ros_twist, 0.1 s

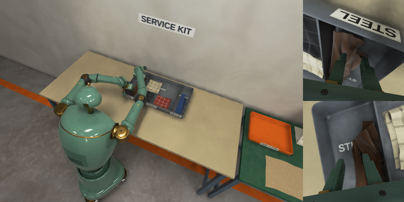R 788 -94 72, 41 14 -90, -3 -99 -17, 34. L 628 -76 62, 43 -19 -88, 3 98 -20, 28. Base. Camera -350 -571 1287, 60 17 -78, 36 -93 7

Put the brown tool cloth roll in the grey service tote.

right_twist: {linear: {x: -0.011, y: 0.006, z: -0.043}, angular: {x: -0.28, y: 0.04, z: 0.00}}
right_gripper: {position: 0.033}
left_twist: {linear: {x: 0.003, y: -0.006, z: -0.064}, angular: {x: 0.05, y: 0.01, z: 0.02}}
left_gripper: {position: 0.024}
cmd_vel: {linear: {x: 0.000, y: 0.000}, angular: {z: 0.00}}
